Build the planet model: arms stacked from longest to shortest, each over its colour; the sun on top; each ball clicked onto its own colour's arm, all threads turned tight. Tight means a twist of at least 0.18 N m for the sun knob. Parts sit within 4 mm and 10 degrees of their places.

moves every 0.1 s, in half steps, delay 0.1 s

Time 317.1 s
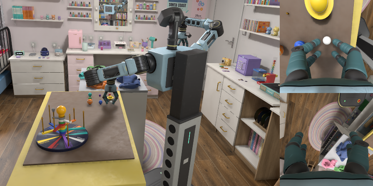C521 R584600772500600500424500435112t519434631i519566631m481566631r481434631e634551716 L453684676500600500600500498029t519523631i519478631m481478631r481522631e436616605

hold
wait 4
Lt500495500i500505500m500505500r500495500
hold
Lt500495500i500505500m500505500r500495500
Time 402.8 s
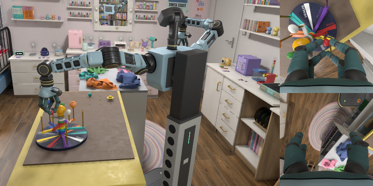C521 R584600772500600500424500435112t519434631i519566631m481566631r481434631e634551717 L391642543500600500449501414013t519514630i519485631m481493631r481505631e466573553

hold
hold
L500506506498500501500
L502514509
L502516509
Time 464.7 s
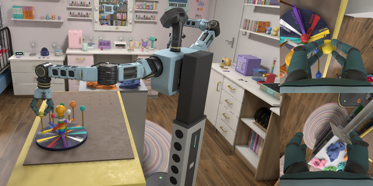C521 R569600760500600500433500426112t519434631i519566631m481566631r481434631e625551712 L381646544487599498406487467016t519519630i519487628m481483630r481523632e463589535

L495530503
L495522503
L495512503
L495506503
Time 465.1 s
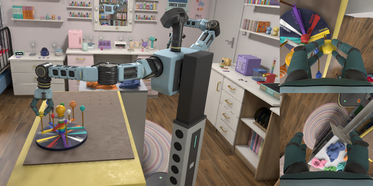C521 R569600760500600500433500426112t519434631i519566631m481566631r481434631e625551712 L381646544487599498406487468016t519520630i519487628m481484629r481523632e463589535

L495500503
L498498501
hold
hold
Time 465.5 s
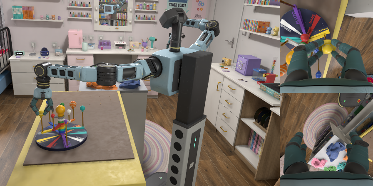C521 R568600760500600500433500426112t519434631i519566631m481566631r481434631e625551711 L381645544488599498406488468016t519518630i519486629m481482630r481522632e463589535

hold
L500506502
L499512504
L499518504
L500524502
L498528501
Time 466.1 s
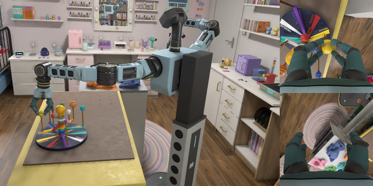C521 R569600760500600500433500426112t519434631i519566631m481566631r481434631e625551711 L381645544488599498406487468016t519519630i519486629m481482630r481522632e463589535

L498528501
L497530503
hold
hold
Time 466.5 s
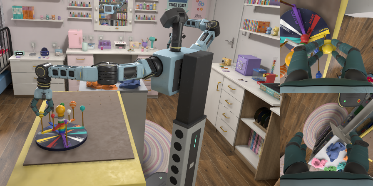C521 R569600760500600500433500426112t519434631i519566631m481566631r481434631e625551712 L381646544487599498406487467016t519519630i519487628m481483629r481523632e463589535

L495520503
L495512503
L495504503
L498500501
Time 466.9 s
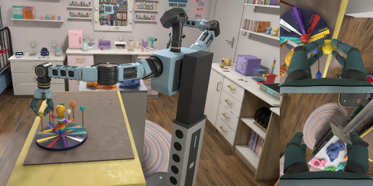C521 R569600760500600500433500426112t519434631i519566631m481566631r481434631e625551712 L381646544488599498406488468016t519519630i519487628m481483630r481523632e463589535

L498498501
hold
hold
hold
hold
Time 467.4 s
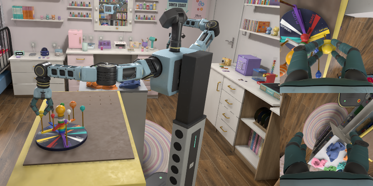C521 R568600760500600500433500426112t519434631i519566631m481566631r481434631e625551711 L381645544488599498406488468016t519518630i519486629m481482630r481522632e463589535

L500506502
L500514502
L500522502
L500530502
L497534503
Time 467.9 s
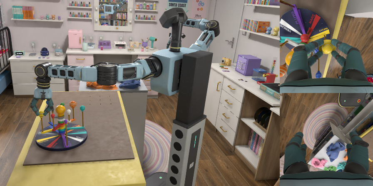C521 R569600760500600500433500426112t519434631i519566631m481566631r481434631e625551711 L381646544487599498406487468016t519519630i519486628m481483630r481523632e463588535

L497536503
L495538503
hold
L495534503
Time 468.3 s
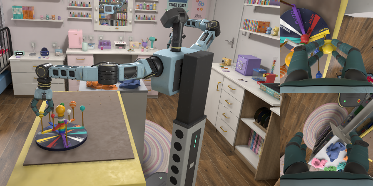C521 R569600760500600500433500426112t519434631i519566631m481566631r481434631e625551712 L381646544486599498406486467016t519520630i519488628m481484629r481524632e463589535

L495526503
L495516503
L495506503
L495498503
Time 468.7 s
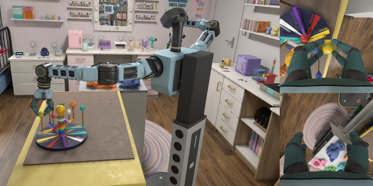C521 R569600760500600500433500426112t519434631i519566631m481566631r481434631e625551712 L381646544487599498406487468016t519519630i519487628m481483629r481523632e463589535

L498498501
hold
hold
hold
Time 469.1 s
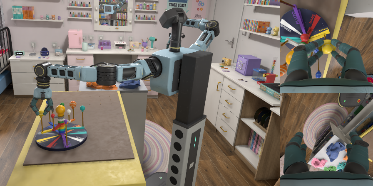C521 R568600760500600500433500426112t519434631i519566631m481566631r481434631e625551711 L381645544488599498406488468016t519518629i519486629m481482630r481522632e463589535

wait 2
L500506502
L500514502
L500524502
L500534502
L497540503
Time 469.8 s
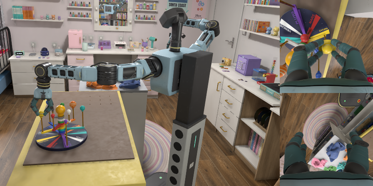C521 R569600760500600500433500426112t519434631i519566631m481566631r481434631e625551711 L381646544487599498406487468016t519519630i519486628m481483630r481523632e463588535

L497542503
L495544503
hold
L493542502
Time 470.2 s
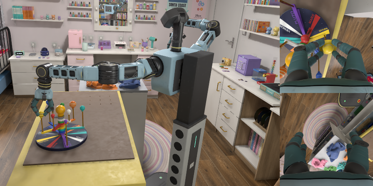C521 R570600760500600500433500426112t519434631i519566631m481566631r481434631e625551712 L382646544486599498407486467016t519520630i519488627m481485628r481524632e463588535

L493530502
L493518502
L493506502
L495498503
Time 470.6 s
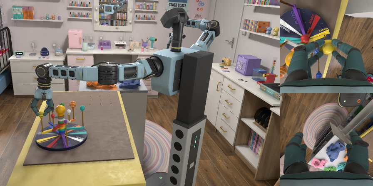C521 R569600760500600500433500426112t519434631i519566631m481566631r481434631e625551712 L381646544487599498406487468016t519519630i519487628m481484629r481523632e463589535

L498498501
hold
L500502502
hold
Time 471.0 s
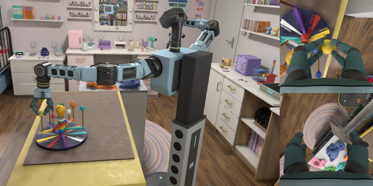C521 R568600760500600500433500426112t519434631i519566631m481566631r481434631e625551711 L381645544488599498406488468016t519518629i519486629m481482630r481522632e463588535

hold
L497506503
L495508503
L495518503
L498528501
L498538501
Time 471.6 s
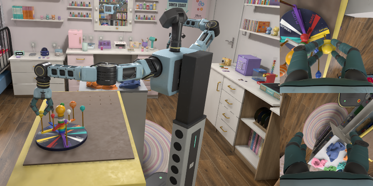C521 R569600760500600500433500426112t519434631i519566631m481566631r481434631e625551711 L381645544488599498406488468016t519518629i519486629m481482630r481522632e462589535

L498542501
L495546503
L493548502
hold
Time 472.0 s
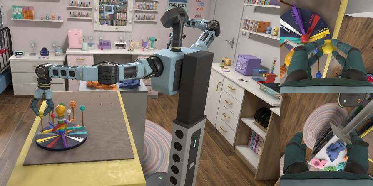C521 R570600761500600500433500426112t519434631i519566631m481566631r481434631e625551712 L381646544486599498407486467016t519520630i519488628m481484629r481524632e462589535

hold
L491534502
L491522502
L491510502e503508497
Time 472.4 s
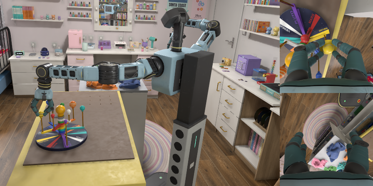C521 R569600760500600500433500426112t519434631i519566631m481566631r481434631e625551712 L381646544486599498406486467016t519521630i519489627m481485628r481525632e462589535

L494500500
L496500501
hold
hold
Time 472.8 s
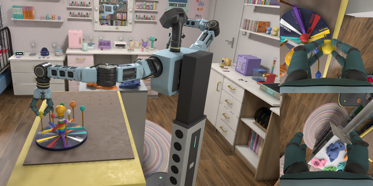C521 R568600760500600500433500426112t519434631i519566631m481566631r481434631e625551711 L381645544489599498406489468016t519518630i519486629m481483629r481522632e462590535

hold
hold
L497508503
L497514505
L495514505
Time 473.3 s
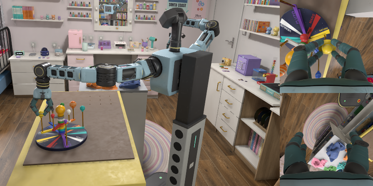C521 R569600760500600500433500426112t519434631i519566631m481566631r481434631e625551711 L381645544488599498406489468016t519518630i519486629m481483629r481522632e462590535

L494514507
hold
hold
hold
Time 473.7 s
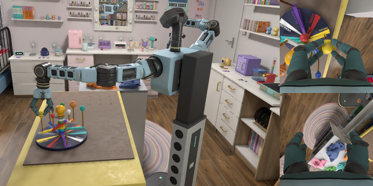C521 R569600760500600500433500426112t519434631i519566631m481566631r481434631e625551712 L381646544488599498406488468016t519518630i519487628m481483629r481522632e462590536

L495514505
hold
hold
L494514507
L492514508
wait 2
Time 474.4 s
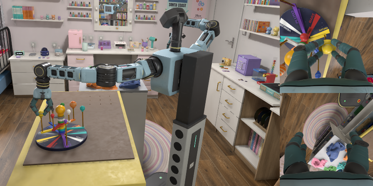C521 R569600760500600500433500426112t519434631i519566631m481566631r481434631e625551712 L380646545488599498406488468016t520518630i519486628m481483629r481522632e461591536

hold
L497510503
L498506501
L498502500
L498500501
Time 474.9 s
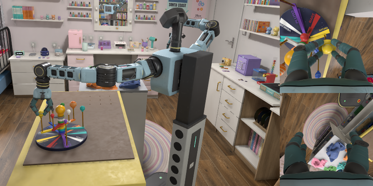C521 R568600760500600500433500426112t519434631i519566631m481566631r481434631e625551712 L380645544489599498406489468016t520518630i519486629m481483629r481522632e462590536

hold
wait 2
L497504503
L497508505
L494510509
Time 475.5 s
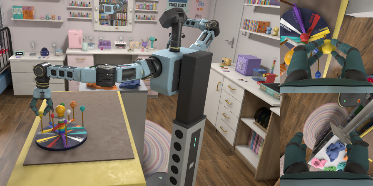C521 R569600760500600500433500426112t519434631i519566631m481566631r481434631e625551711 L380645544489599498406489468016t520518630i519486629m481483629r481522632e462590535

L491510510
hold
hold
hold
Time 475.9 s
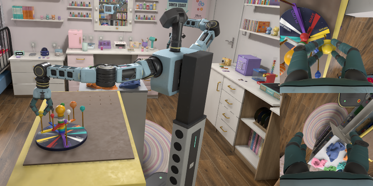C521 R569600760500600500433500426112t519434631i519566631m481566631r481434631e625551712 L380645545489599498406489468016t520518630i519486629m481483629r481522632e461591536

L491510510
L491510512
hold
hold
hold
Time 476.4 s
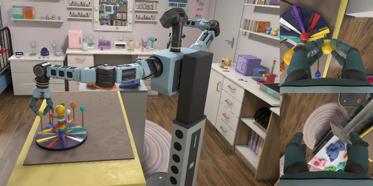C521 R569600760500600500433500426112t519434631i519566631m481566631r481434631e625551712 L380645545489599498406489468016t520518630i519486629m481483629r481522632e461591536

L495506505
L498504501
L500502500
L500500502
L500500502
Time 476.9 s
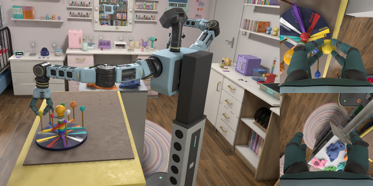C521 R568600760500600500433500426112t519434631i519566631m481566631r481434631e625551712 L380645545489599498406489468016t520518630i519486629m481483629r481522632e461590536

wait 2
Lt499492497i500509496m500517494r500479492
Lt499498499i500502499m500508498r500488496
Lt499504501i500493502m500497501r500498499
Lt499506501i500490502m500494501r500502499
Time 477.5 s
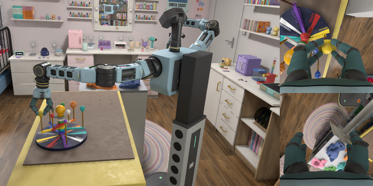C521 R568600760500600500433500426112t519434631i519566631m481566631r481434631e625551711 L380645545489599498406489468016t519518630i519486629m481482630r481522632e462590536

Lt499507502i500489503m500493502
Lt500504501i500489503m500493502r500503500
Lt500501500i500494501m500494501
Li500499500
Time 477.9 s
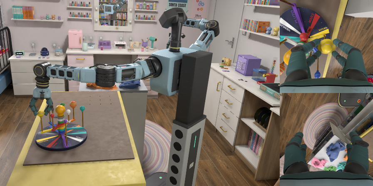C521 R568600760500600500433500426112t519434631i519566631m481566631r481434631e625551711 L380645545488599497406488468034t519525631i519475632m481476631r481524631e462590536

Li500502499m500499500
Lm500501500
L501490504m500502500
L501468504i500501500
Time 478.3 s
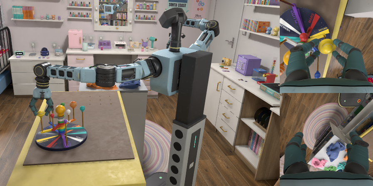C521 R568600760500600500433500426112t519434631i519566631m481566631r481434631e625551711 L380645545488599497406488468033t519524631i519475631m481474631r481524631e462590536

L505440505500502500500
L512412509500504500500
L534406521499514498500
L566424540498526493500
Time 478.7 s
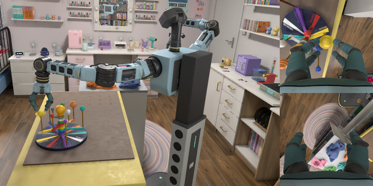C521 R568600760500600500433500426112t519434631i519566631m481566631r481434631e625551711 L381634545488599497406488469032t519524631i519476631m481475631r481524631e463589535

L596456554498540491500t500501500i500499500
L617492565499548489500
L629520570499554487500m500499500r500501500e579468458
L634536574499554487500e575480464
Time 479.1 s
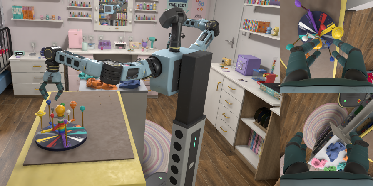C521 R568600760500600500433500426112t519434631i519566631m481566631r481434631e625551711 L398627554491600498401491493033t519525631i519475631m481475631r481524631e474582528

L630544571501554488500e572482471
L623546567502550486500e562486477
L605542558503542488500i500499500
L577534545502532490500
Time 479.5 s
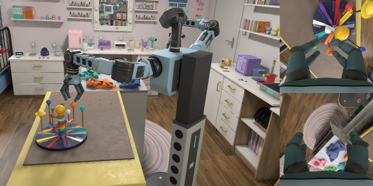C521 R568600760500600500433500426112t519434631i519566631m481566631r481434631e625551711 L420634565496600499403497524034t519525631i519475631m481475631r481525631e485579523

L548524529502520492500
L525514517
L510508509501504496500
L504504507500502498500
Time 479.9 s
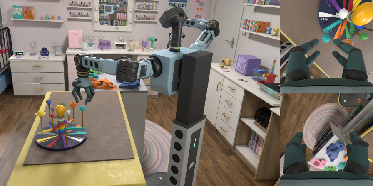C521 R568600760500600500433500426112t519434631i519566631m481566631r481434631e625551712 L428638570499600500406500535035t519525631i519474631m481475631r481525631e487579523

hold
hold
hold
hold
L499512504
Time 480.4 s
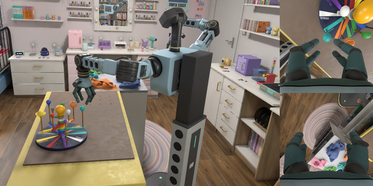C521 R568600760500600500433500426112t519434631i519566631m481566631r481434631e625551711 L429638570500600500407500536035t519525631i519474631m481475631r481525631e487579523

L500522506
L500534508
L498538508
L499536506
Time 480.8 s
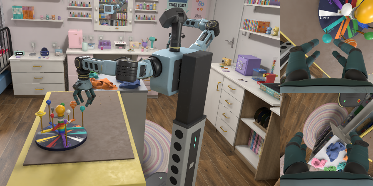C521 R568600760500600500433500426112t519434631i519566631m481566631r481434631e625551712 L429643571500600500407500536035t519525631i519474631m481475631r481525631e486579523

L499530504
hold
L501508502
hold
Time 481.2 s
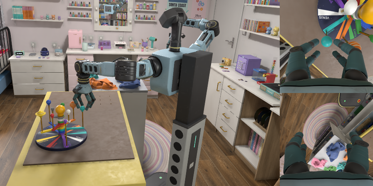C521 R568600760500600500433500426112t519434631i519566631m481566631r481434631e625551711 L429647571500600500407500536035t519525631i519474631m481475631r481525631e486579523

L501502504t500495500i500505500m500506500r500495500
hold
Lt500495500i500505500m500506500r500495500
Lt500501500i500505500m500506500r500495500
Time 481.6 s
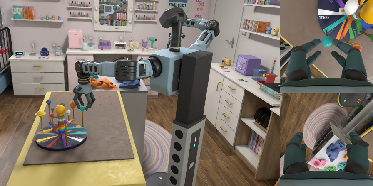C521 R568600760500600500433500426112t519434631i519566631m481566631r481434631e625551711 L429647571500600500407500536026t519521631i519479631m481480631r481521631e486579523

Lt500501500i500505500r500495500
Lt500499500i500501500m500502500r500499500
Lt500490497i500512495m500512495r500489495
Lt500482494i500523490m500523489r500478490
